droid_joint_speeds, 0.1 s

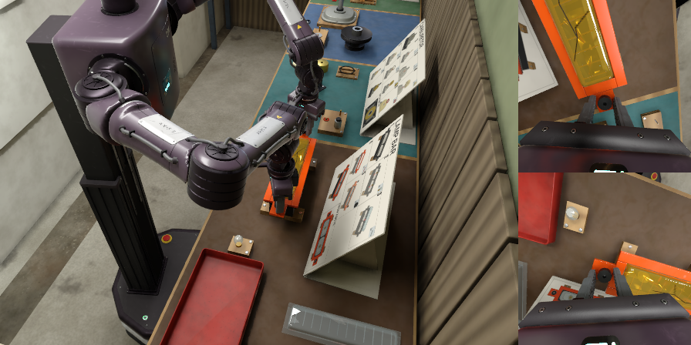R joints 91 39 -107 109 -74 -5 149, 420 -147 109, 0 0 -100, -18 98 0, 32. L joints 107 29 -131 97 -56 11 -149, 489 169 109, 0 0 -100, -82 57 0, 32. Torso joints 824. Base. Camera 416 -850 950, -5 69 -72, 100 7 0

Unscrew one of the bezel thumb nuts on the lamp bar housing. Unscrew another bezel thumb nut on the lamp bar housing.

[0.00, 0.00, 0.00, 0.00, 0.00, 0.00, 0.00, 0.83, 0.00, 0.00, 0.00, 0.00, 0.00, 0.00, 0.00, 0.83, 0.000, 0.000, 0.000, 0.00]
